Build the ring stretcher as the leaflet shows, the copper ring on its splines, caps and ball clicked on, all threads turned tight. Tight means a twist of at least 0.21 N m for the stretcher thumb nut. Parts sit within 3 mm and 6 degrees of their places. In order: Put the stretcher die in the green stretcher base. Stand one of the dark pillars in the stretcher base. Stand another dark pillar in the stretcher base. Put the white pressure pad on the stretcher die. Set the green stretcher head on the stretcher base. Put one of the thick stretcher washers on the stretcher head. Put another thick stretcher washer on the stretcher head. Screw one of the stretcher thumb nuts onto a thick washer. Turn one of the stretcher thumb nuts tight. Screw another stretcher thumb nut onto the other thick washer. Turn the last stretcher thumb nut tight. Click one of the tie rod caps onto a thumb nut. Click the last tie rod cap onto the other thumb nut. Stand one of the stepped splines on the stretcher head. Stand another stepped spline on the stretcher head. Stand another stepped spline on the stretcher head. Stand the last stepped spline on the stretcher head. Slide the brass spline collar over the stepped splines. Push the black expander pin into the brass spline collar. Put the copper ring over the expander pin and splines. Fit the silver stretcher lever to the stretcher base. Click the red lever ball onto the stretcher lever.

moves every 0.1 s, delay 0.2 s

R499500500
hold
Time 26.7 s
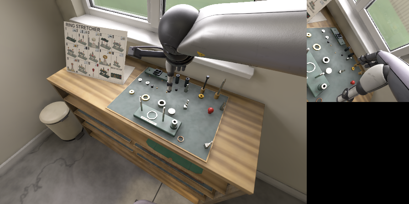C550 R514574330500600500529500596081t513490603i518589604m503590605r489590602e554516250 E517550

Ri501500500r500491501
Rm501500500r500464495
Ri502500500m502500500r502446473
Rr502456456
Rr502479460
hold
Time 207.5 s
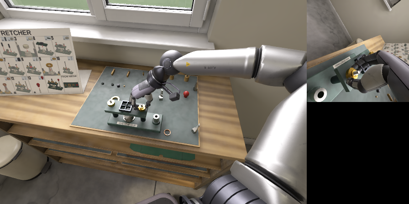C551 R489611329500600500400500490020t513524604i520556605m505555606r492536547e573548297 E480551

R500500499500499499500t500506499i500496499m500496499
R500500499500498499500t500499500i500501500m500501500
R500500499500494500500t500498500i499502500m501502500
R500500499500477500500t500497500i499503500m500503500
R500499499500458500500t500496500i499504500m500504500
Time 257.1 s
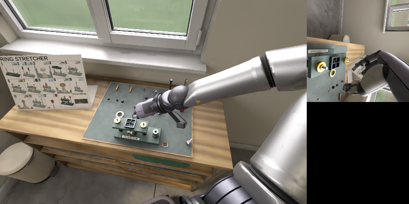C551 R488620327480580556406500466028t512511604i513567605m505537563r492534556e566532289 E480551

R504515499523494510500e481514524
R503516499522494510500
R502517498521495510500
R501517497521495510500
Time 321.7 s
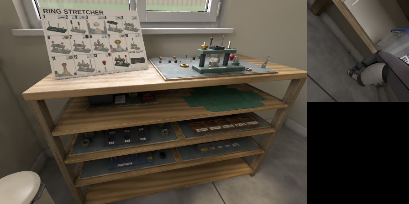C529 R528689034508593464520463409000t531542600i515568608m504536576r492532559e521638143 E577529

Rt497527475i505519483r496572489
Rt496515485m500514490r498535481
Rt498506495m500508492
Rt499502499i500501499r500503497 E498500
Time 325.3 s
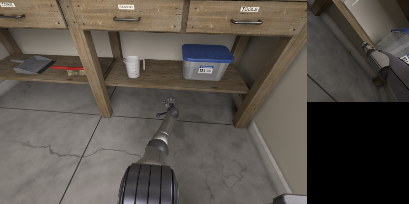C543 R526684422503593537507463593025t547587562i522621581m504629586r485622582e502632317 E414543

R500519500e500520500
R499525500e500525500
R499531500e502527501
R500534500e503528501
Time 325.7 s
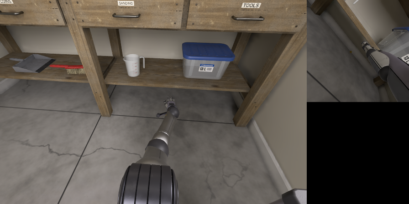C543 R526684422503593537507463593025t547587562i522621581m504629586r485622582e502631317 E414543

R500534499e503529501
R500532499e501529501
R500529499e500529500
R500529500e500528501
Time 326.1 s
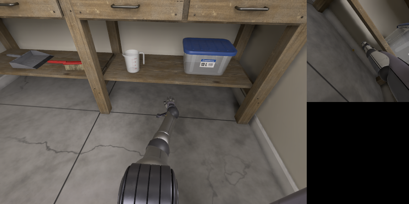C543 R526685422503593537507463593025t547587562i522621581m504629586r485622582e503630317 E414543

R500529500e501529500
R500530500e501529500
R500528499e500530499
R500528499e500529500
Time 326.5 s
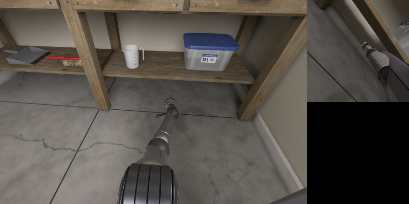C543 R526686422503593537507463593025t547587562i522621581m504629586r485622582e503630317 E414543

R500526500e500529500
R500527500e500529500
R500527500e500529500
R500528500e500529500
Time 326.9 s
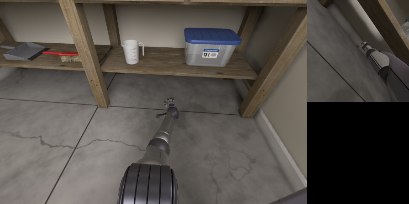C543 R526686422503593537507463593025t547587562i522621581m504629586r485622582e503630317 E414543

R499529500e500529500
R499529500e500530500
R500529500e500530500
R500530499e500530500
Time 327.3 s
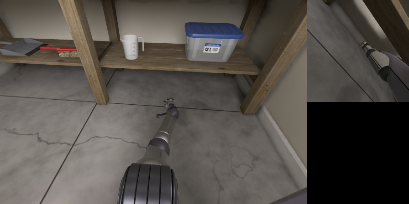C543 R526685422503593537507463593025t547587562i522621581m504629586r485622582e503630317 E414543

R500529499e500529500
R500527500e500529500
R500523500e498531499
R500517500e497527498
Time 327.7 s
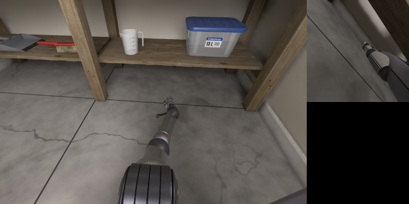C543 R526686422503593537507463593025t547587562i522621581m504629586r485622582e503632317 E414543

R500511500e499518498
hold
R500501500
hold
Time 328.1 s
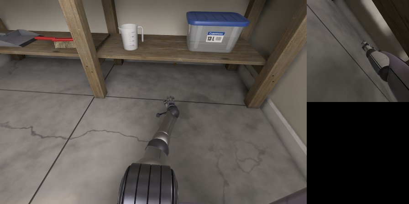C543 R526684422503593537507463593025t547587562i522621581m504629586r485622582e503632317 E414543

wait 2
R500505500e499505500
R500513500e499513500
R499520500e499521500
R500523500e499525500
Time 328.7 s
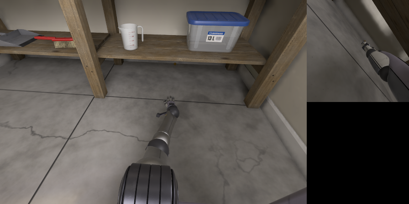C543 R527684422503593537507463593025t547587562i522621581m504629586r485622582e503632317 E414543

R500519500e500521499
Re500513500
hold
hold
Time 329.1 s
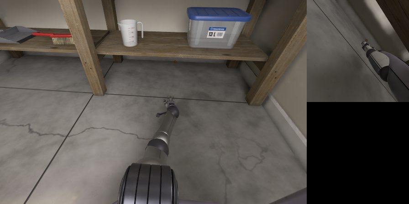C543 R526684422503593537507463593025t547587562i522621581m504629586r485622582e502632317 E414543

hold
hold
B500497500
B499491500
B498483500
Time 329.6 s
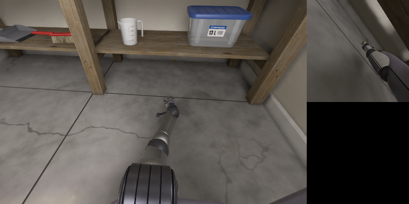C543 R526684422503593537507463593025t547587562i522621581m504629586r485622582e502632317 E414543

B497475500
B496467500
B496460500
B495454500
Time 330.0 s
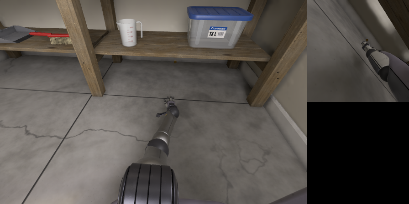C543 R527684423503593537507463593025t547587562i522621581m504629586r485622582e503632317 E414543

B495448500
B494442500
B493438500
B493434500
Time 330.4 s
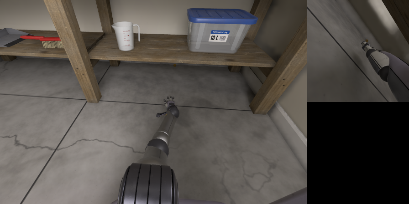C543 R526684423503593537507463593025t547587562i522621581m504629586r485622582e502632317 E414543

B493431500
B493429500
B492428500
B492427500
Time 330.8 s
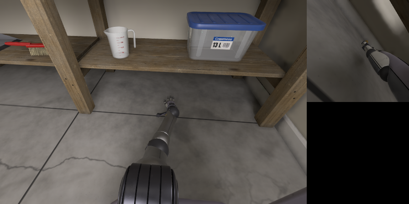C543 R527684422503593537507463593025t547587562i522621581m504629586r485622582e503632317 E414543

B492427501
B493429501
B493431500
B493434500
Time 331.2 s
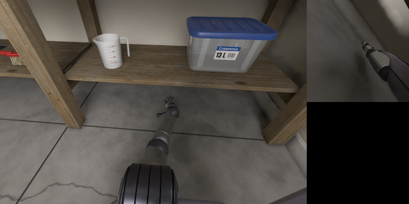C543 R526684422503593537507463593025t547587562i522621581m504629586r485622582e502632317 E414543

B493438500
B494443500
B494449500
B495455500
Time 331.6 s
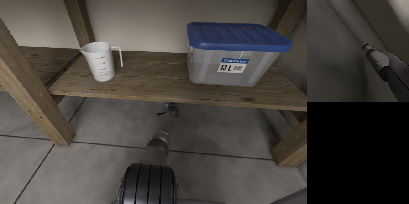C543 R526684422503593537507463593025t547587562i522621581m504629586r485622582e502632317 E414543

B496461500
B497467500
B497475500
B498483500
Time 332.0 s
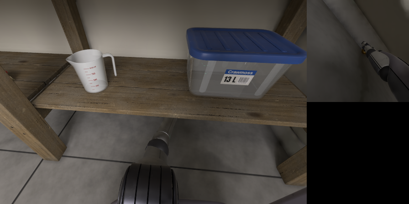C543 R526684422503593537507463593025t547587562i522621581m504629586r485622582e502632317 E414543

B499491500
hold
hold
hold
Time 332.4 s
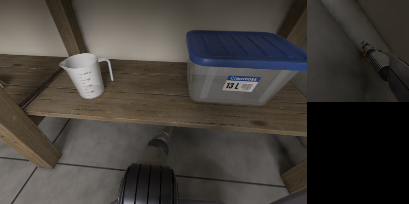C543 R526684422503593537507463593025t547587562i522621581m504629586r485622582e502632317 E414543

hold
hold
B500499500
B499490500
B498476500
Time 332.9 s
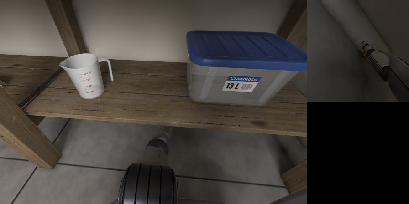C543 R526684422503593537507463593025t547587562i522621581m504629586r485622582e502632317 E414543

B498464500
B498463500
B498473500
hold
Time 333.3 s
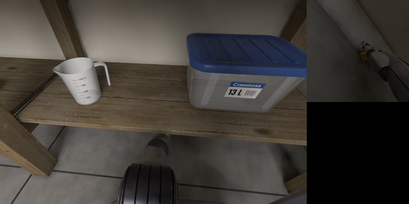C543 R526684422503593537507463593025t547587562i522621581m504629586r485622582e503632317 E414543

hold
hold
hold
hold
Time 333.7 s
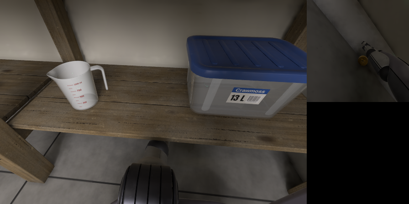C543 R527683422503593537507463593025t547587562i522621581m504629586r485622582e502632317 E414543

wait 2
R500501500
R500504500e500505500
R500505500e500507500
R500504500
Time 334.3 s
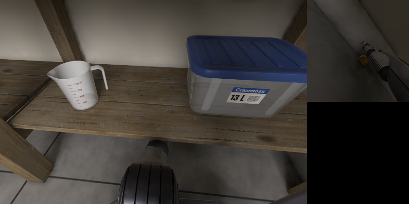C543 R526684422503593537507463593025t547587562i522621581m504629586r485622582e503632317 E414543

hold
hold
hold
Ri500501498m500496504
hold
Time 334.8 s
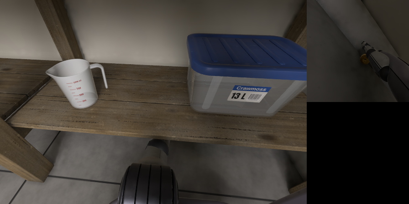C543 R526684422503593537507463593025t547587562i522621581m504629586r485622582e503632317 E414543

Rm500496504
Rm500496504
Rm500496504
Rm500496504
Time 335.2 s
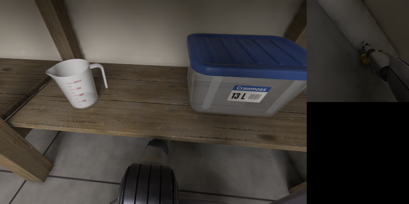C543 R526684422503593537507463593023t547587562i522620582m504625590r485622582e503632317 E414543

Rm500496503
Rm500496503
Rm500496503
Rm499496503
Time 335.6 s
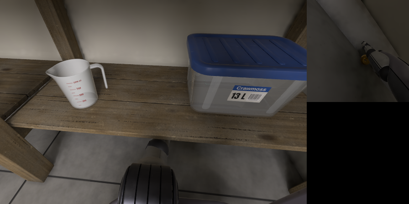C543 R526684422503593537507463593020t547587562i522620582m504620594r485622582e503632317 E414543

Rm499496503
Rm499496503
hold
hold
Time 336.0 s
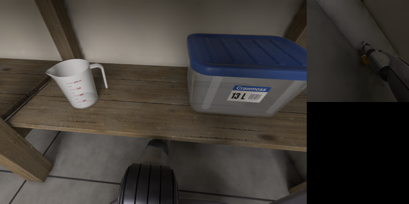C543 R526683423503593537507463592019t547587562i522620582m503617596r485622582e503632317 E414543

Rm500499501
R500500499
R500499498m500498501
R499498497
hold
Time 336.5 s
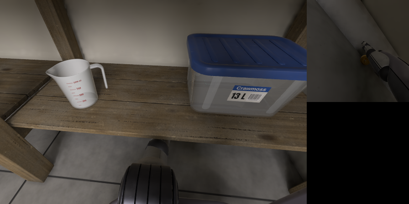C543 R526683422503593537507463592019t547587562i522620582m503618596r485622582e502632317 E414543

Rm500499501
R500499499
hold
hold
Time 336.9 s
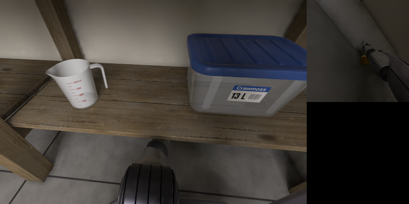C543 R526683422503593537507463592019t547587562i522620582m503617596r485622582e502633316 E414543

hold
R500499499
R500499497
R500499496
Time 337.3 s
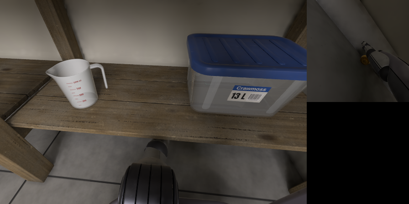C543 R526683422503593537507463593019t547587562i522620582m503617596r485622582e502633316 E414543

R500499496
R499499496
R499498497
R499498496
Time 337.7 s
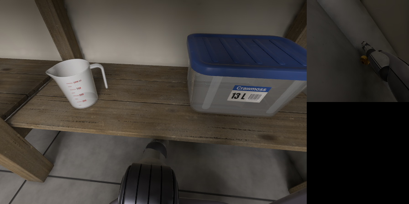C543 R526683420503593537507463593019t547587562i522621582m503616597r485622582e501634315 E414543

hold
R500499497
hold
hold
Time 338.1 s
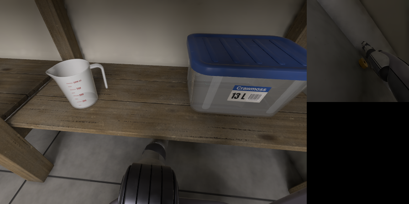C543 R526683419503593537507463593019t547587562i522621581m503616597r485622582e500635314 E414543

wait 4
R499499501
hold
hold
hold
R500498502
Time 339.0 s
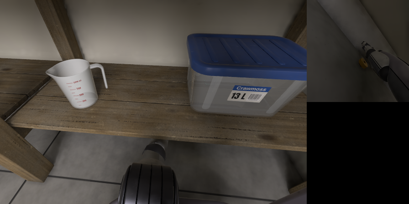C543 R526683419503593537507463593019t547587562i522621581m503616597r485622582e500635314 E414543

R500498503
R500498504
R500499504
hold
hold
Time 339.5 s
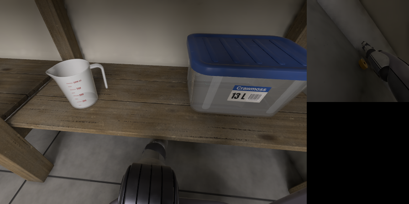C543 R526683420503593537507463593019t547587562i522621581m503616597r485622582e500634314 E414543

hold
hold
Ri499499501m500499501r501499501
hold
Ri499499501m500499501r501499501
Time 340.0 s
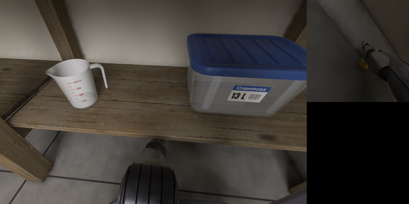C543 R526683421503593537507463593019t547587562i522621581m503616597r485622582e500634315 E414543

Ri499499501m500499501r501499501
Ri499499501m500499501r501499501
Ri499499501r501499501
Ri499499501
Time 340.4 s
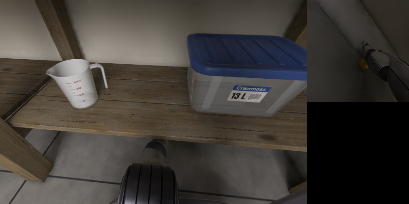C543 R526683421503593537507463593017t547587562i521618585m503615598r487620583e500634315 E414543

Ri500499501r500499501
Ri500499501r500499501
Ri500499501r500499501
Ri500499501r500499501
Ri500499501r500499501
Ri500499501r500499501
Ri500499501r500499501
Ri500496503m500499500r500496504
Rr500496504
Rr500496504
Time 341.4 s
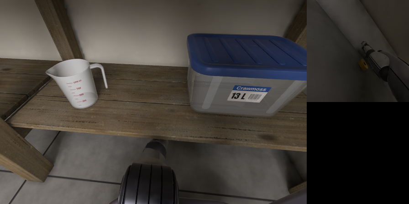C543 R526683421503593537507463593014t547587562i520613590m503614599r487618586e500634315 E414543

Ri500498502m500498501r501496504
Rr501495504
Rm500498501
Ri499497502m500498501r500495503
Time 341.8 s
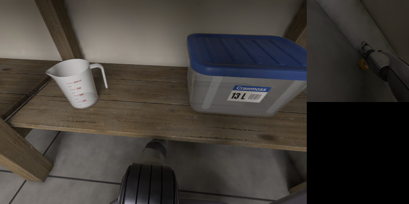C543 R526683421503593537507463593012t547587562i520609593m503613599r488613591e500634315 E414543

Ri499496503r500495503
Rm500498501r500495503
Ri500497502
Ri500497502r500495503
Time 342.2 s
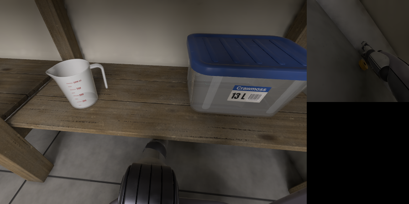C543 R526683421503593537507463593008t547587562i519605596m503610601r488606595e500634315 E414543

Ri500497502r500495503
Ri500497502m500499500r500495503
Ri500496502
Ri500496502
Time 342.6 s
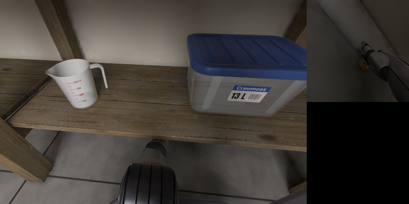C543 R526683421503593537507463593006t547587562i519602598m503609601r488601599e500634315 E414543

Rm500499500
Ri500498501m500498500
Ri500498501
Rm500498501
Ri500498501
Ri500498501
Ri500498501
Ri500498501
Ri500498501
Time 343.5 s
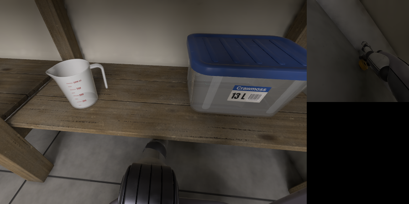C543 R526683421503593537507463593000t547587562i519594602m503605602r488599600e500634315 E414543

hold
R500500500
R500501499i499498501
R500501497
R499501495
R499500493i499500500
R498500492i499501499
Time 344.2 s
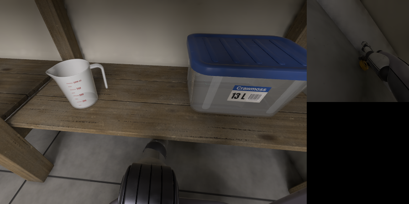C543 R526683420503593537507463593000t547587562i518593603m503605602r488599600e500634315 E414543

R498499490i500502499
R498499489i501502499r501501499
R498499489r501502499
R499499490r502502499
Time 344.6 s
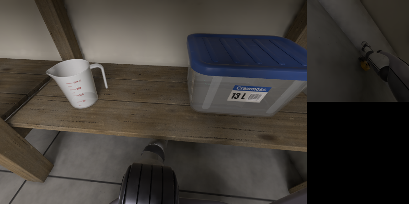C543 R525683418503593537507463593000t547587562i517592603m503605602r488599600e498636313 E414543

R499499493r501499500
Rr500498501
Rr499497501
Rr498496502
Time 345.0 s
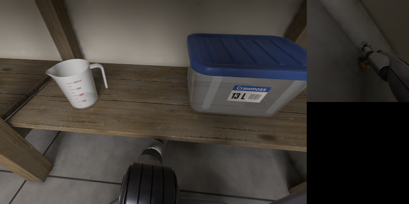C543 R525683415503593537507463593000t547587562i518592603m503605602r490600599e496638310 E414543

Rr498496502
Rr499495502
Rr501496501
Rr502498500
